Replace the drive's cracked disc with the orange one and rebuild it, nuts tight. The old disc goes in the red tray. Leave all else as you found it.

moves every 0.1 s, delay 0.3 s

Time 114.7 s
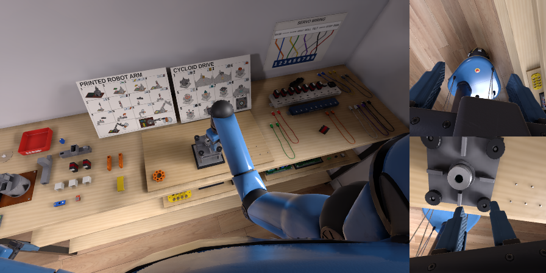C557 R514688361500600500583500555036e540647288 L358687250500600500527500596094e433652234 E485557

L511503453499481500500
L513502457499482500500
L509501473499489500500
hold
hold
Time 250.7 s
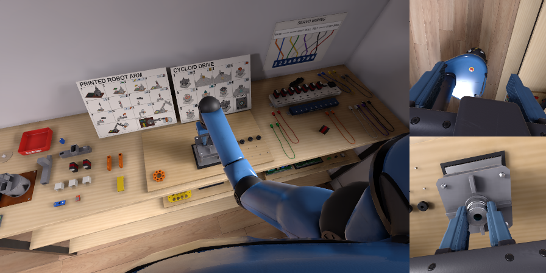C557 R504691370500600500403500475029e534643296 L363689216500600500482500598094e439652231 E485557

R455485500
R450498500
R451511499
R456522499
R469535500
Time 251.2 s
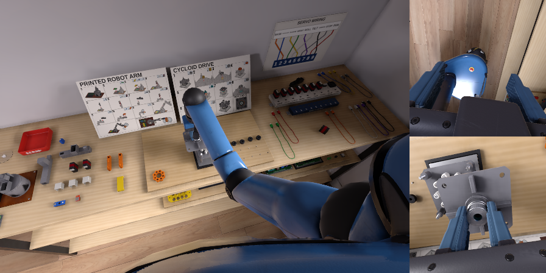C557 R489682370500600500403500475029e528640300 L363689216500600500482500598094e439652231 E485557

R481544500
R488546500
R491542500
R495530500
R499518500
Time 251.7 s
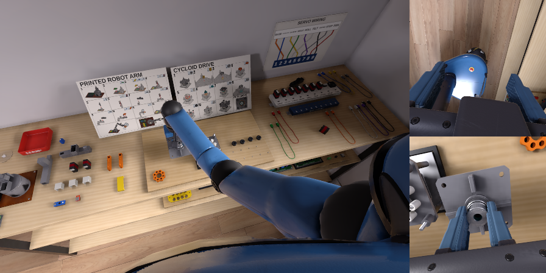C557 R470699369500600499403500475029e517633305 L363689216500600500482500598094e439652231 E485557

R501508500
hold
hold
hold
hold
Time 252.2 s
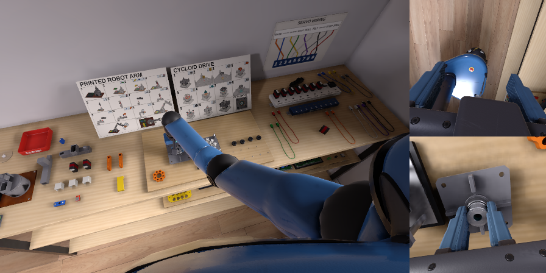C557 R469711369500600500403500475029e514630307 L363689216500600500482500598094e439652231 E485557

R500500500500500500515
hold
hold
hold
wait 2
R500498499
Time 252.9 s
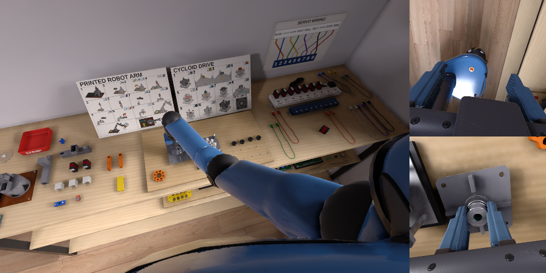C557 R469711370500600500403500475030e514630307 L363689216500600500482500598094e439652231 E485557

R500491500
R502482500
R511473501500496500500
R523467502500492500472
R532468503500491500500
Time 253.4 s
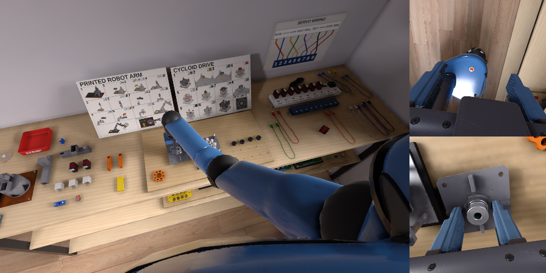C557 R469710369500600500403500475044e514631307 L363689216500600500482500598094e439652231 E485557

R538475504500491499500
R543483505499491499500
R546489505499491500500
R546494505500491500500
R545497505500491499500
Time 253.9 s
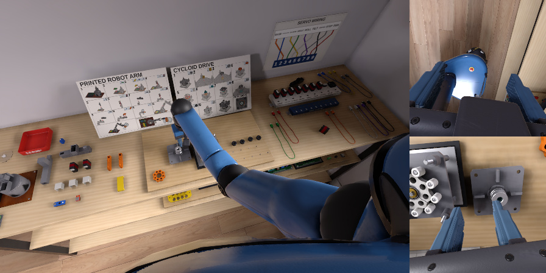C557 R481694371499600501407500462044e523637302 L363689216500600500482500598094e439652231 E485557

R541504505500491499500
R534510504500492499500
R519507502500495499500
R506502500
R500500500
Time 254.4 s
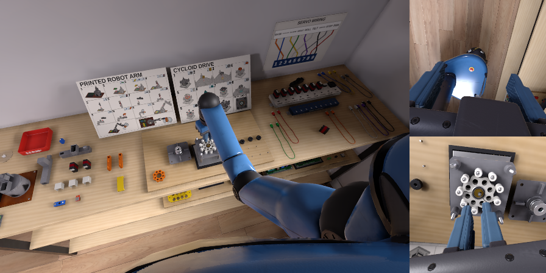C557 R506691374499600500415500447016e534642299 L363689216500600500482500598094e439652231 E485557

R499500500500500500500
hold
R500502500
R500504500
R500505500
